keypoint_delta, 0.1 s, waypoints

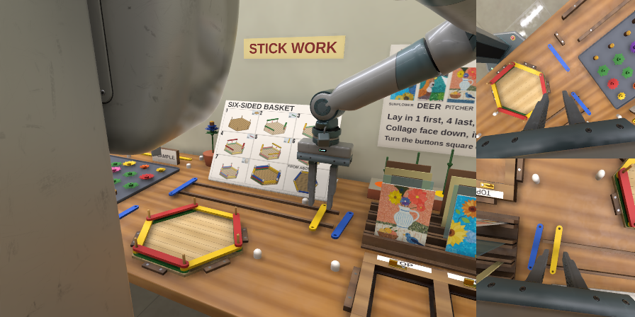R 213 384 754, 0 100 0, -89 0 46, 36. L -231 248 811, 0 100 0, -54 0 84, 36. Base. Camera 440, 0 32 95, 100 1 0

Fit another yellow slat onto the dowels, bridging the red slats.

R500504500 L500500500500500500501500500 B500500500
